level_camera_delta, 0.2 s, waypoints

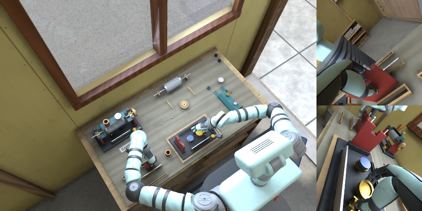R 202 1561 575, -1 100 -2, -100 -1 8, 45, tips 14 10 104, 20 68 105, 6 68 105. L -80 1528 392, 0 100 0, -67 0 74, 7, tips 13 -29 105, 20 -48 106, 6 -49 106. Base. Camera 1609, -2 90 44, 100 3 0

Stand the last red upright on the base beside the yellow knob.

R500500500500500500504t499496500i500500500m500501500 L500500500500500500493t501488495i499505497m499505497 B500500500
